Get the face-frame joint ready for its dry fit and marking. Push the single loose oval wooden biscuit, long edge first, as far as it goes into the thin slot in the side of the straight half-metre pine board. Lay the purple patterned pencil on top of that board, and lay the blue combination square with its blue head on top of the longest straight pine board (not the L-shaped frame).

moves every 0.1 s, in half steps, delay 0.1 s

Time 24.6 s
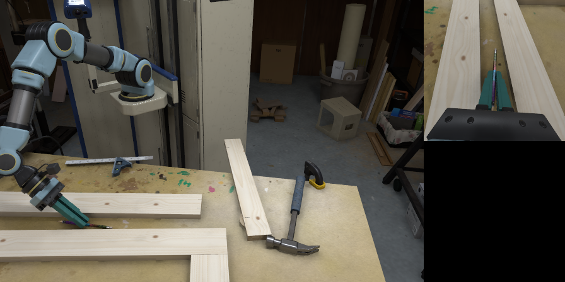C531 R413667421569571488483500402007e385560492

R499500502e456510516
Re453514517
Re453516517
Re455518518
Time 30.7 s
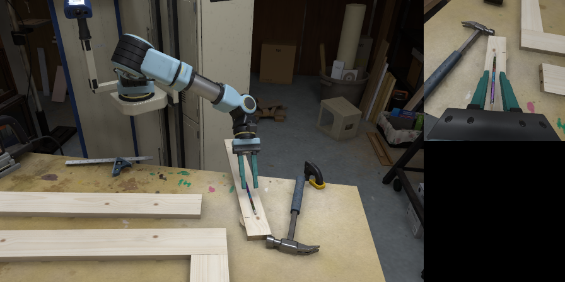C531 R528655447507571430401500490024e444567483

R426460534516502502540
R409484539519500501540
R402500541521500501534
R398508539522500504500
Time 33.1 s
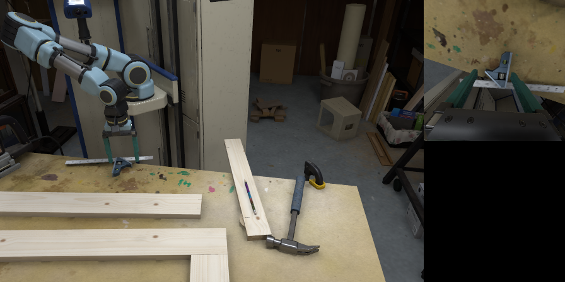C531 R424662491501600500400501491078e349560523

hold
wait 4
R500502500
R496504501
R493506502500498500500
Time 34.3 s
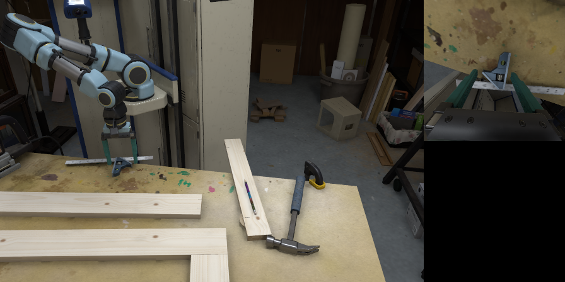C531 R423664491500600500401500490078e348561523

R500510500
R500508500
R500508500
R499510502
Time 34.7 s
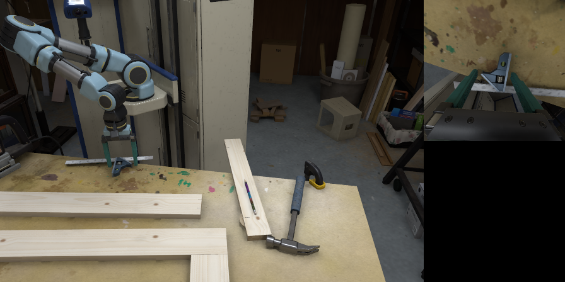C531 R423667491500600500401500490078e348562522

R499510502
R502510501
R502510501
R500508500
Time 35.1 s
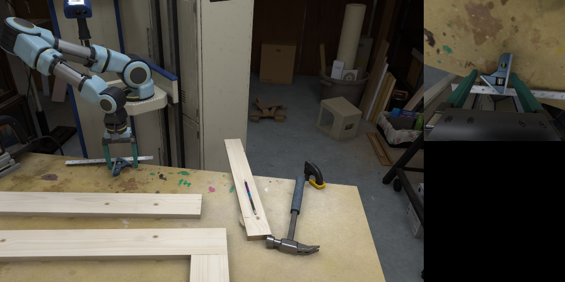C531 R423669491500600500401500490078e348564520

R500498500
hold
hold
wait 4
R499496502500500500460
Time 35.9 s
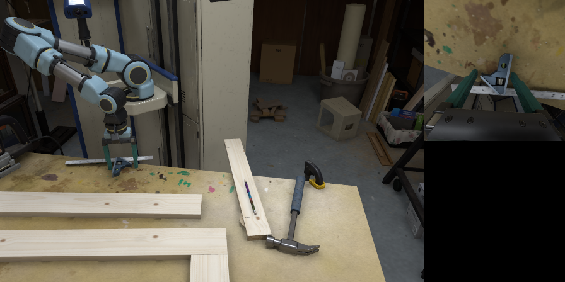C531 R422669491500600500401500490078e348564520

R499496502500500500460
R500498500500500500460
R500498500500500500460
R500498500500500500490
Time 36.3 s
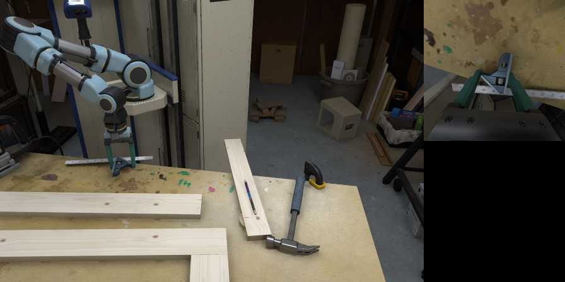C531 R422669491500600500401500490062e348563521

R502498501500498500490
R502498501500498500490
hold
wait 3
R499480502
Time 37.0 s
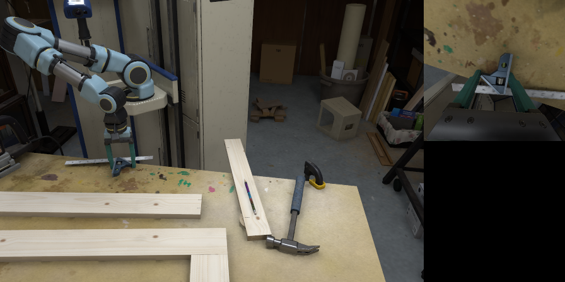C531 R423669491501600500401501489062e348564520

R500460500500502500500
R500442487499508502500
R500432470501516503500e508468518
R502452443502528501500
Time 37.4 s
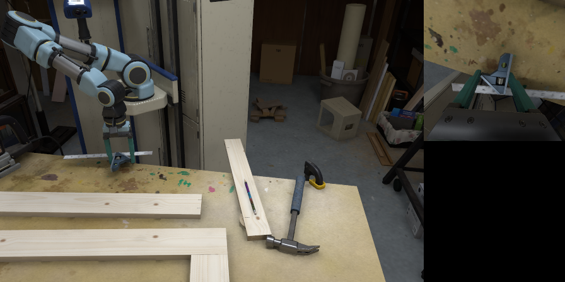C531 R423661490500600499400500492062e349558524

R504480419500540500500
R505494406500546500500
R505498406499546502500
R504498408499546502500e532512452
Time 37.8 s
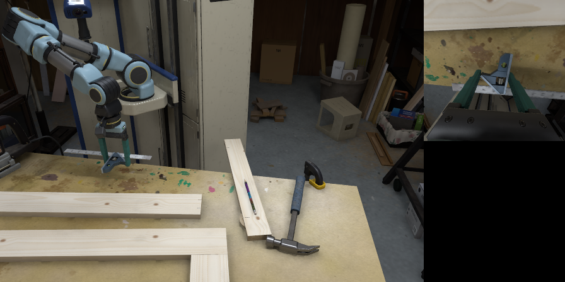C531 R423655473501600501402500520062e353557519

R504498408497546501500e530516453
R504498408497546501500
R505500410499544502500
R505504417500542500500
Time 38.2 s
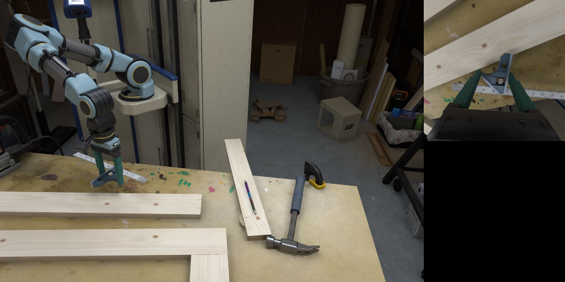C531 R424655452500600500415500553062e361560508

R503510429498536499500
R501520456497522501500
R501524481499510502500
R500514494
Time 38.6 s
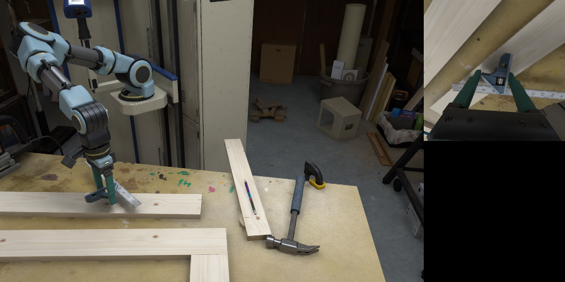C531 R424658438501600500431500572062e367564500

hold
hold
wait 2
R501496504
R499496504
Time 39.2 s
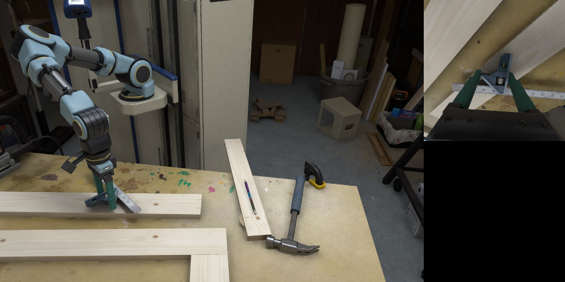C531 R425661436500600500433500574062e368565499

hold
hold
hold
R501498503
R502502501
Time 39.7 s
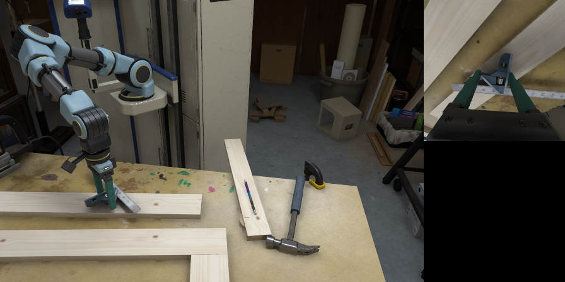C531 R424661436500600500433500574062e367565499

R502506501
R502506501
R501504503
R501506503
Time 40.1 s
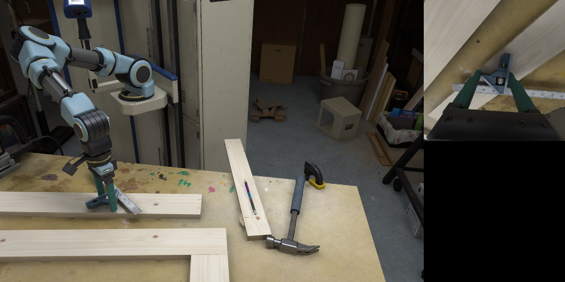C531 R425663436500600500433500574062e368566498

R499506502
R500506500
R500506500
R499496502
hold
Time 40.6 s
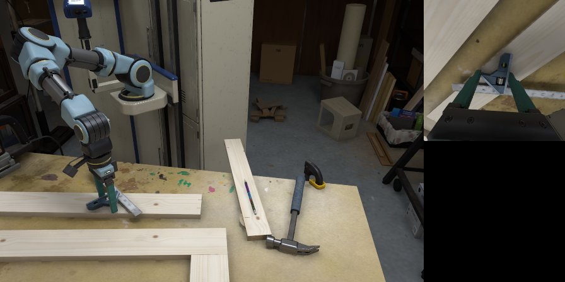C531 R425664436500600500433500574062e368567498

hold
hold
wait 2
R500498500500500500517
hold
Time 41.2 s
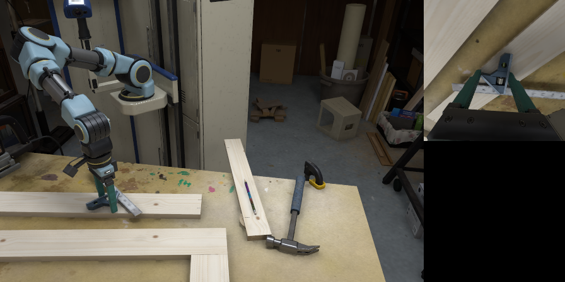C531 R425664436500600500433500574062e368567498

hold
hold
hold
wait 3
R499482502
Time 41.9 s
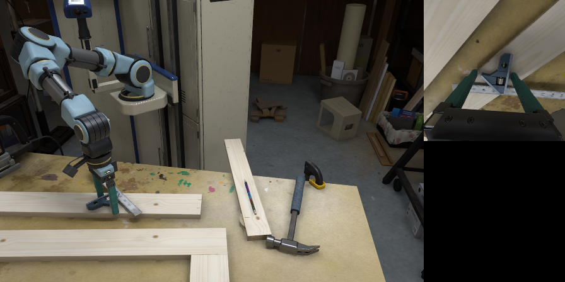C531 R425664436500600500433500574079e368567498

R499464502
R500446500497500503500
R502434501491496507500
R502426501478492520500
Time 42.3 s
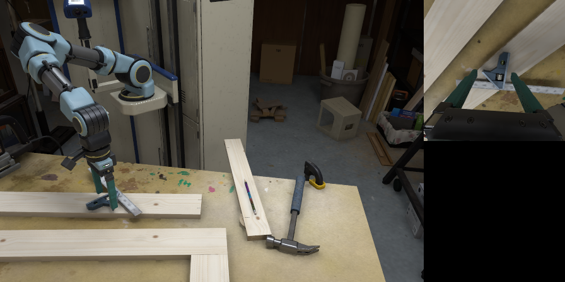C531 R425657436499600499433500574079e368563500

R500428500466488530500e542416537
R503430499459486536500e551414540
R501436498459486536500
R503440499462486535500
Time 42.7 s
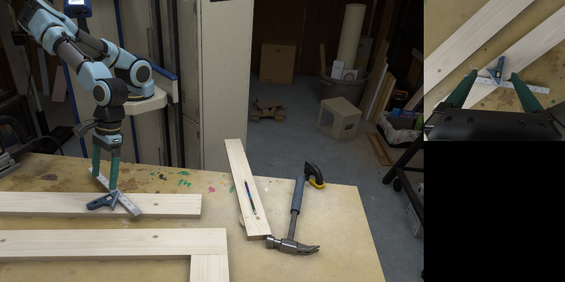C531 R425642436480595475427502568079e377545508

R503444499465486532500
R502456501474490525500
R502470501481494517500
R500484500490496509500
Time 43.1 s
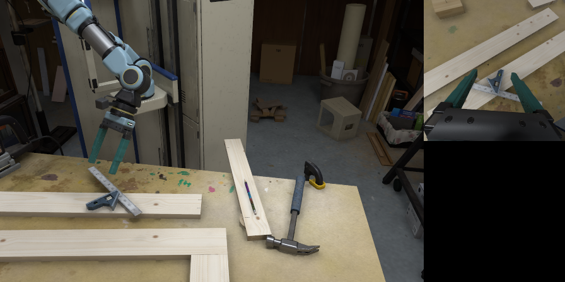C531 R426630436463578450420501560079e389532515

hold
hold
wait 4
R498500499
hold
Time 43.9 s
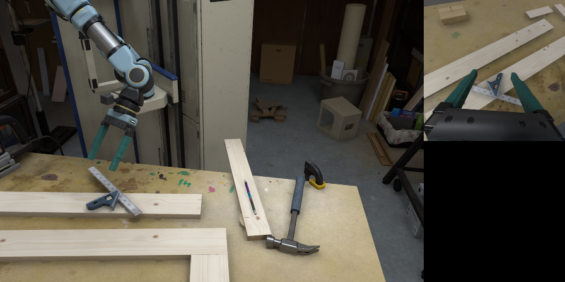C531 R426628436461575446419500558079e390531516

hold
hold
hold
hold
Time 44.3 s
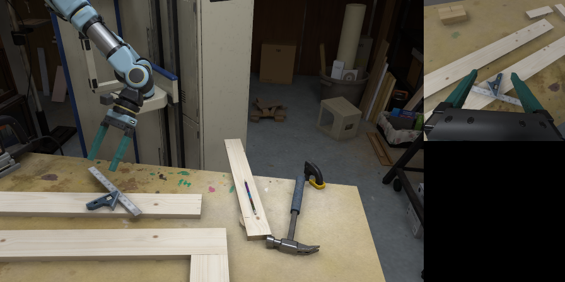C531 R425628435461575446419500558079e390531516

hold
hold
hold
hold
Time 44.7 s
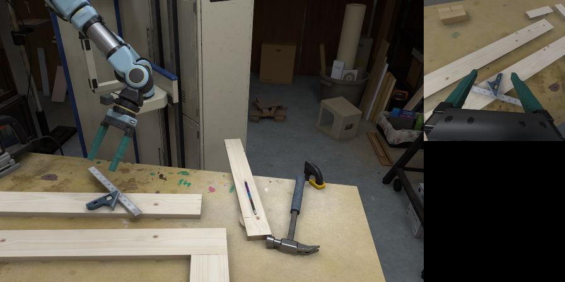C531 R425628435461575446419500558079e390531516

done
